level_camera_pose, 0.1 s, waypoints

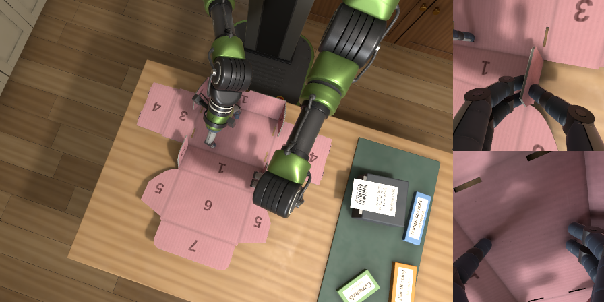R -12 913 244, 8 100 -3, 55 -1 83, 93, tips 0 -55 145, 12 56 146, -12 54 147. L 94 865 89, -29 91 29, 90 36 -23, 0, tips 0 8 145, 12 -7 146, -12 -7 147. Base. Camera 933, 0 98 19, 100 0 0
R497728311508600497555499583093t500500500i500500500m500500500 L524716272471591529590536477000t500500500i500500500m500500500 B500500500

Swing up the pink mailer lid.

R497731312508600496556499583090t500501501i500495502 L527714282470591528590537477000t500488495i500508497m500512495
